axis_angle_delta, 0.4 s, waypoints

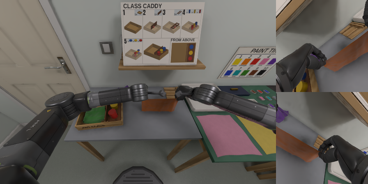R 508 -258 153, 17 5 -98, 99 1 17, 0, tips 16 42 122, 23 55 124, 6 54 123, -10 43 56, -22 41 51. L 515 -44 153, 16 -6 -99, -98 9 -16, 0, tips 15 -39 125, 25 -50 125, 7 -52 125, -10 -43 56, -22 -42 51. Base. Head 0 42. Camera 94 -2 611, 72 0 -70, 0 -100 0

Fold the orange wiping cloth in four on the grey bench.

right position: 1.6 2.2 1.0; rotation: 0.02 -0.50 0.87 6.0; gripper: 0.0; thumb: 0.1 0.5 -0.2; index: -0.1 -0.3 -0.1; middle: 0.0 -0.2 -0.1; ring: 0.0 0.0 0.0; little: 0.0 0.0 0.0
left position: -0.4 2.2 1.0; rotation: -0.01 -0.54 0.84 6.1; thumb: 0.1 -1.5 -0.5; index: -0.2 0.7 -0.3; middle: -0.1 0.6 -0.3; ring: 0.0 0.0 0.0; little: 0.1 0.1 0.1
base: -0.1 0.0 0.0
